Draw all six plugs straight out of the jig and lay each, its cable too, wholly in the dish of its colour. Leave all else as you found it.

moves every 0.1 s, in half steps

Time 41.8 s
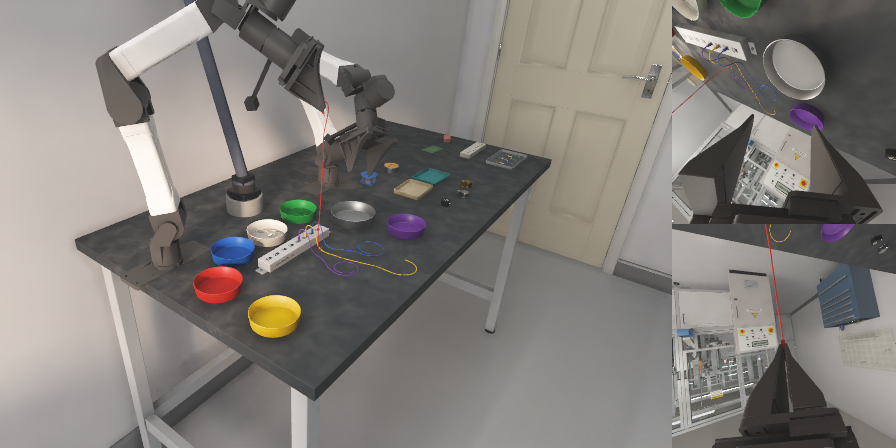C528 R496562484583556492509500600004 L520622550508575435569543558075

R478424497499470487500
R467428492499482487500
R463446484500496490500
R461468476499506494500
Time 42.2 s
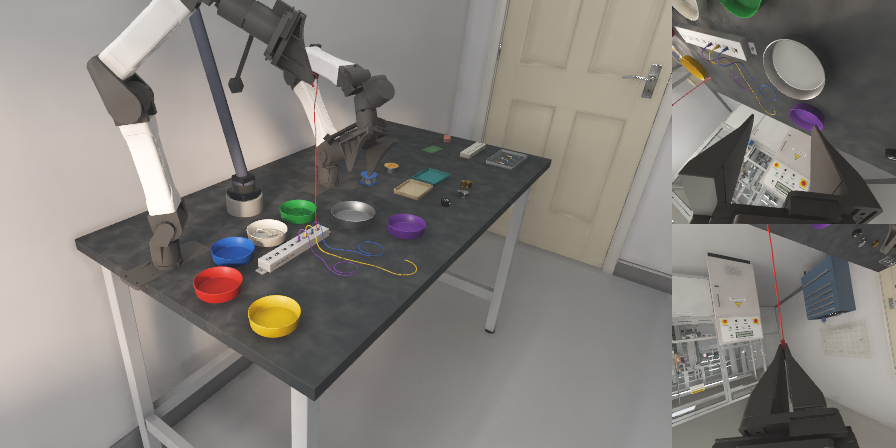C528 R490550482587549500500500600004 L520622550508575435569543558075

R460484470499510494500
R452490464498514492500
R440496461500516490500
R432500458500520490500
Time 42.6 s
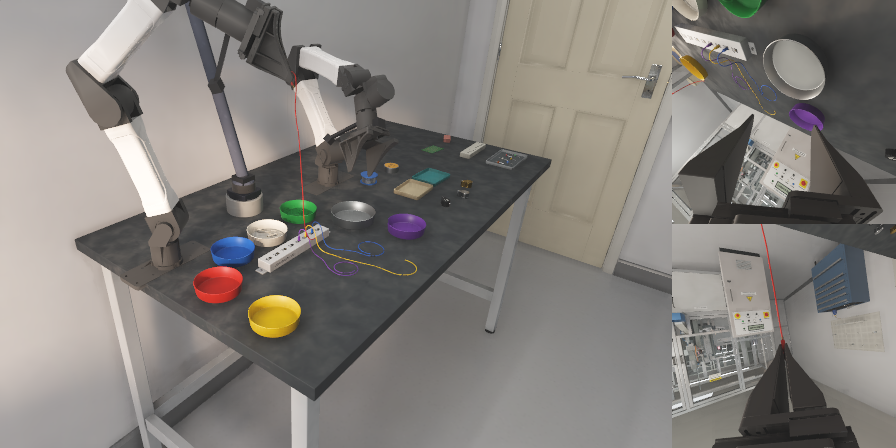C528 R480548475589545491510500600004 L520622550508575435569543558075

R428506453500524490500
R428508450498528492500
R426508449497532491500
R426504452497534491500
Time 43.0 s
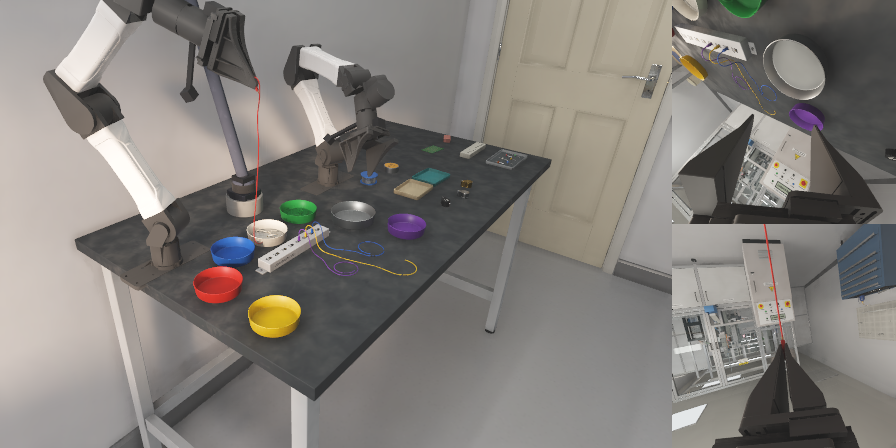C528 R466550465588538473529500596004 L520622550508575435569543558075

R430504457498534492500
R438502460497532493500
R443502466497530493500
R450502470497528493500
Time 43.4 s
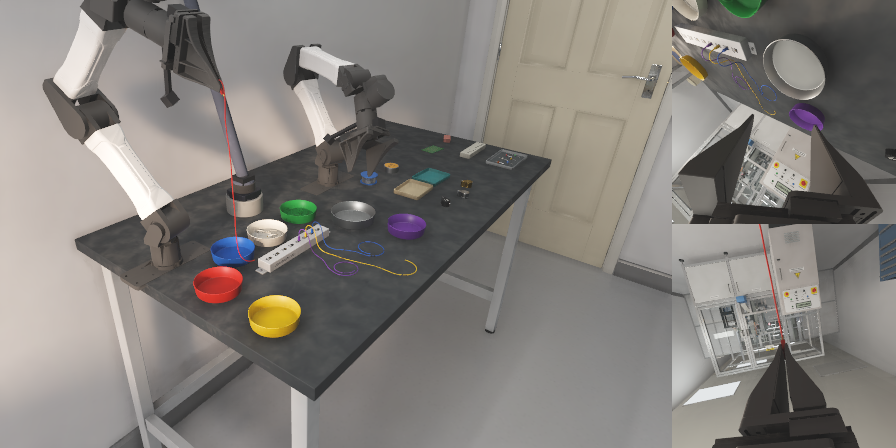C528 R454550458582533454549500587004 L520622550508575435569543558075

R460504473498524496500
R470502477498520496500
R480500484499514497500
R486500493498508499500
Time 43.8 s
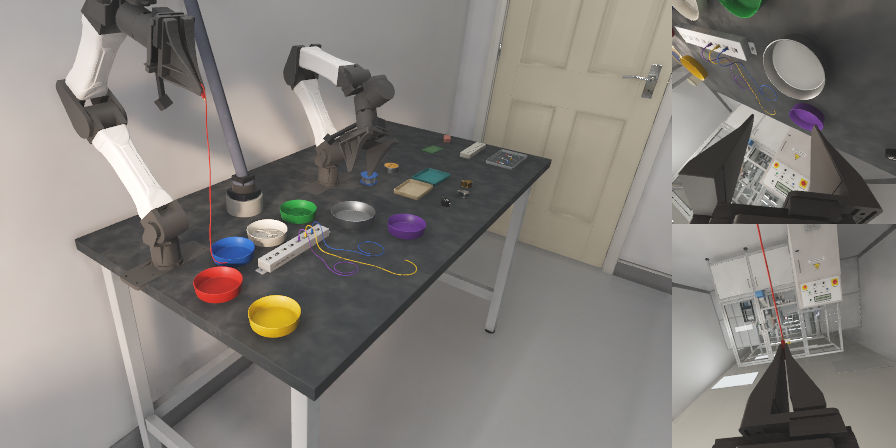C528 R448550453576532443560500580004 L520622550508575435569543558075

hold
hold
R500500500
hold
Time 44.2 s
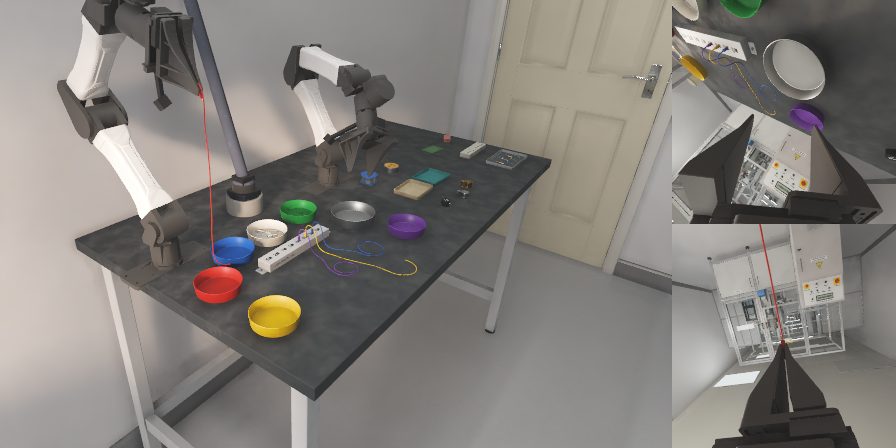C528 R447550453575531442561500579004 L520622550508575435569543558075

hold
hold
hold
hold
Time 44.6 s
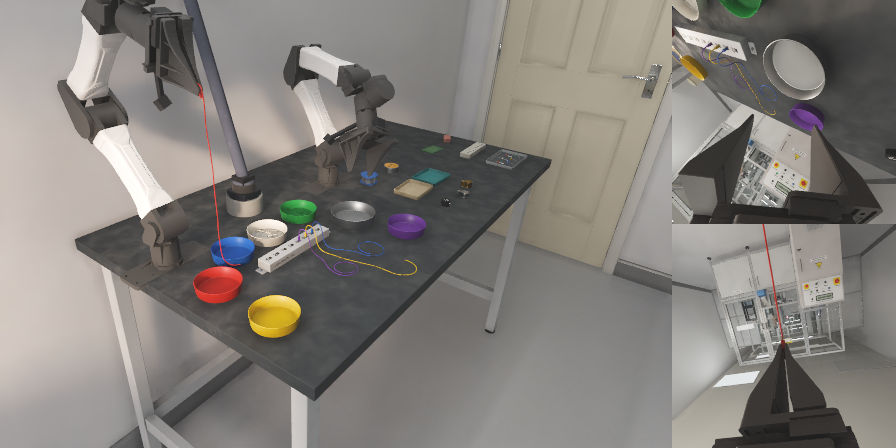C528 R447550453575531442561500579004 L520622550508575435569543558075

hold
hold
hold
hold
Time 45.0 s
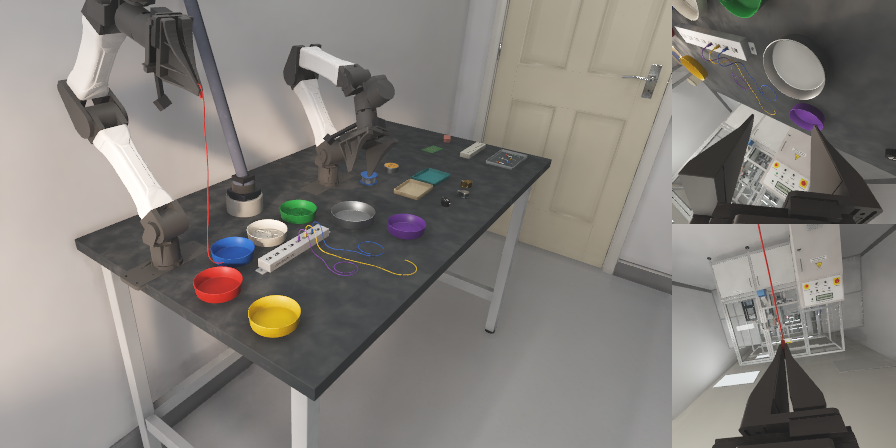C528 R447550453575531442561500579004 L520622550508575435569543558075

hold
hold
hold
hold
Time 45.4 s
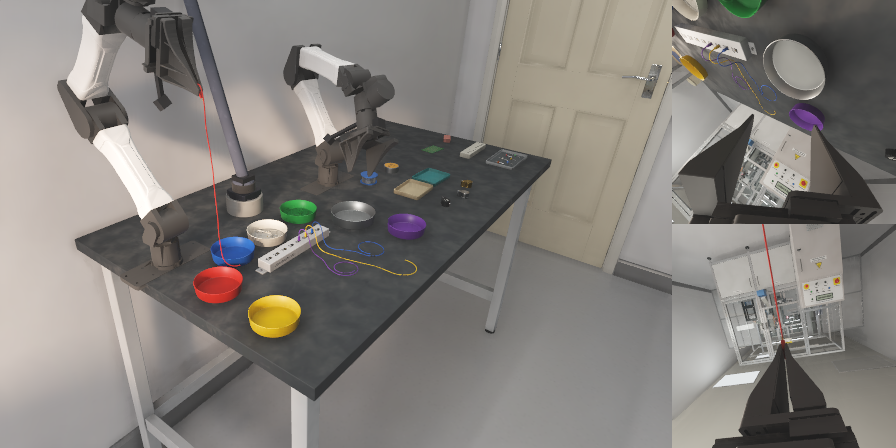C528 R447550453575531442561500579004 L520622550508575435569543558075

hold
hold
hold
hold
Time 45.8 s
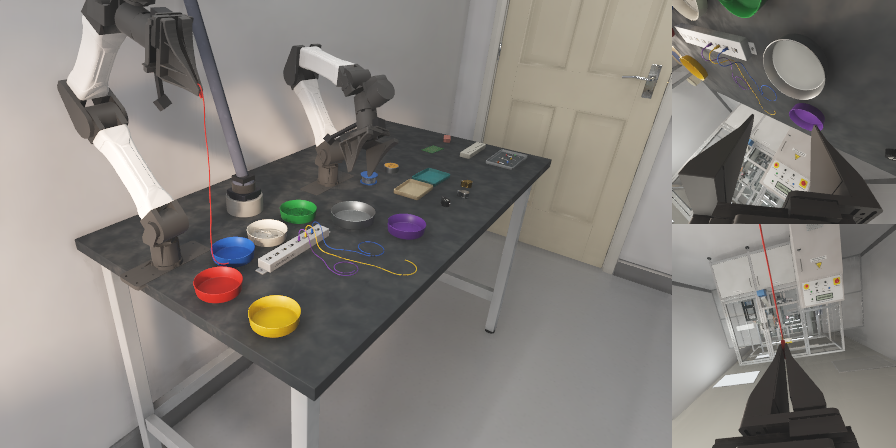C528 R447550453575531442561500579004 L520622550508575435569543558075

hold
hold
hold
hold
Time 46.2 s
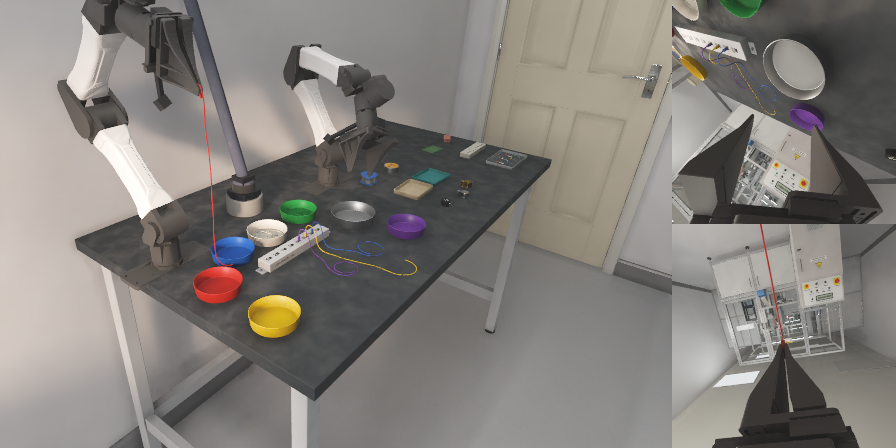C528 R447550453575531442561500579004 L520622550508575435569543558075

hold
hold
R498514499503500502500
R498528499505500506500
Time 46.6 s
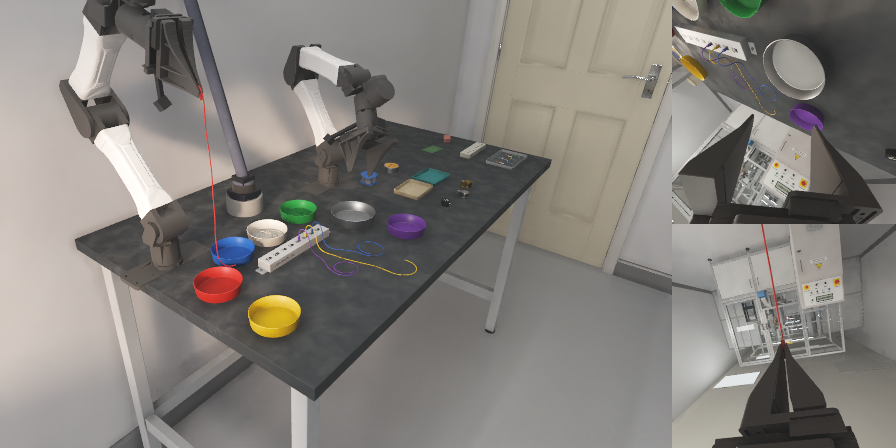C528 R447552453575533442561500579004 L520622550508575435569543558075

R499546504510498514500
R501558516512492518500
R504566529514484519500
R506570538514480519500
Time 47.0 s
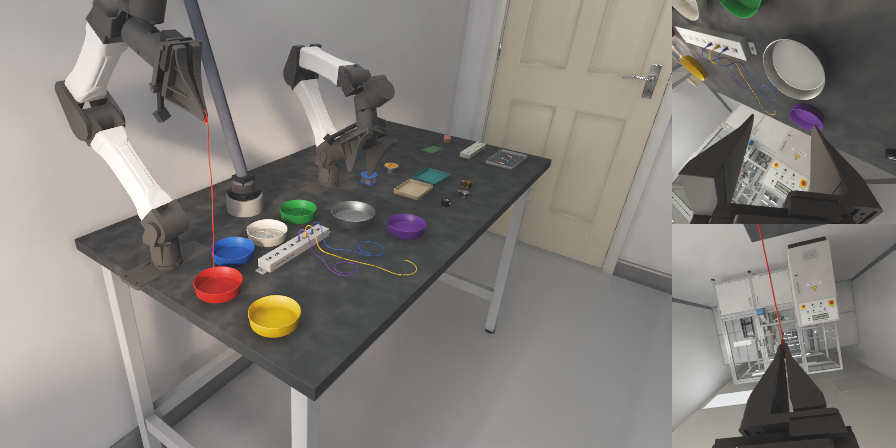C528 R448563457574546451555500584004 L520622550508575435569543558075

R508568537512478521500
R508568530512480521500
R507568507512494521500
R505570486514508522500
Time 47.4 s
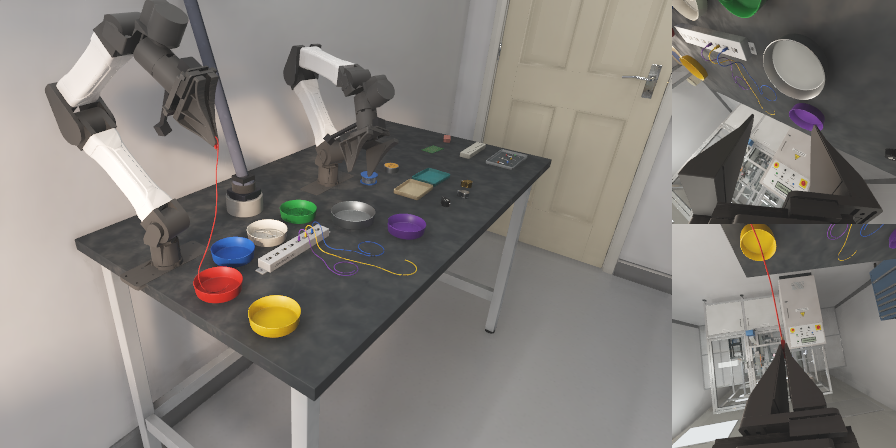C528 R450577461571560462547500588004 L520622550508575435569543558075

R498562472515520517500
R489556466519530511500
R480554469522534508500
R474554477523536506500
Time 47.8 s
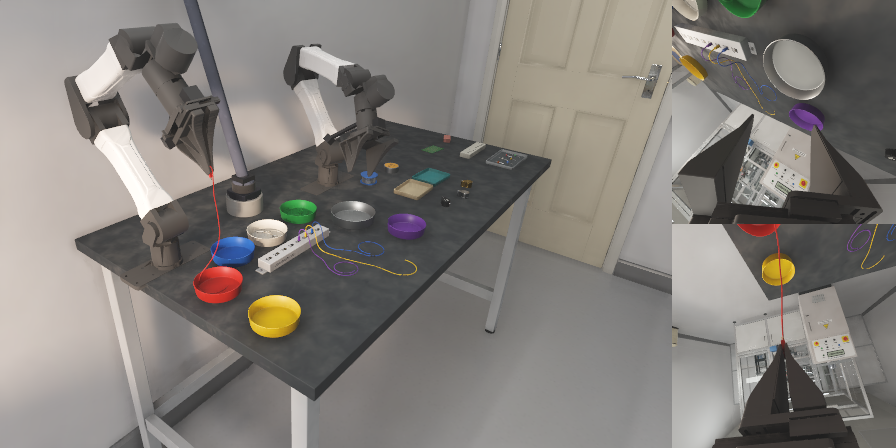C528 R447588454557570457565494576004 L520622550508575435569543558075

R474554482524534504500
R476558489527534504500
R479564495528532505500
R483572503530528506500
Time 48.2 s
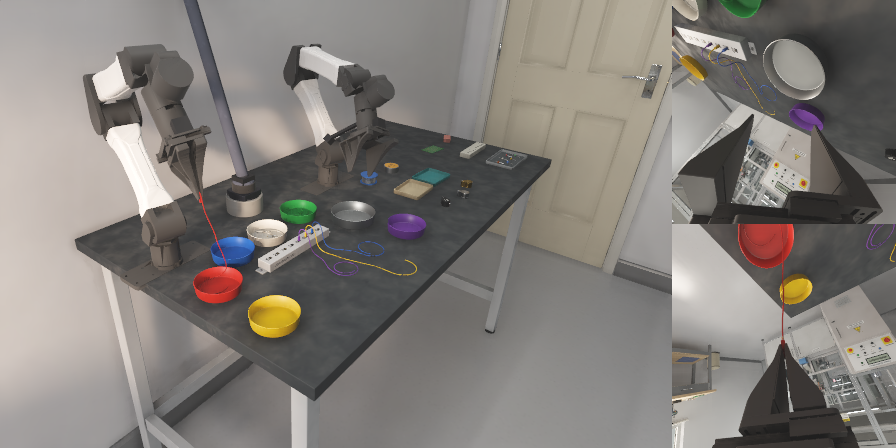C528 R442600452544579458581485557004 L520622550508575435569543558075

R485582519533524508500
R486588534536520511500
R490592539537518513500
R496588534534518514500
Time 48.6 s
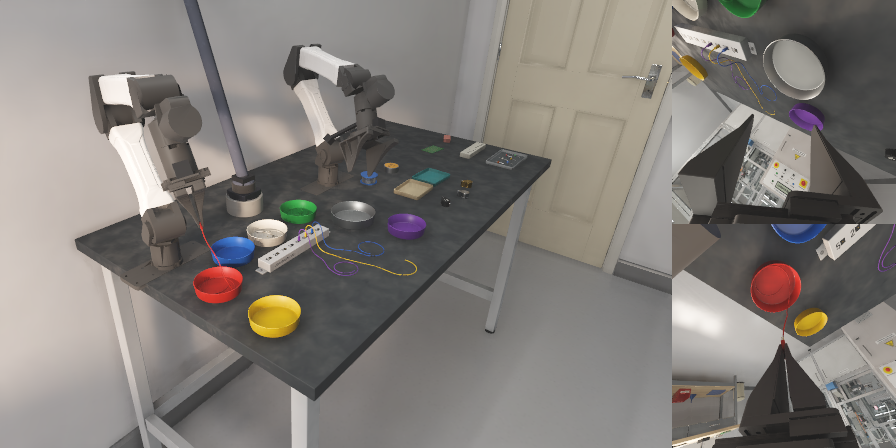C528 R440617458532591473589480540004 L520622550508575435569543558075

R504580522528518512500
R508574513524516511500
R505568511515510510500
R502568511510502507500
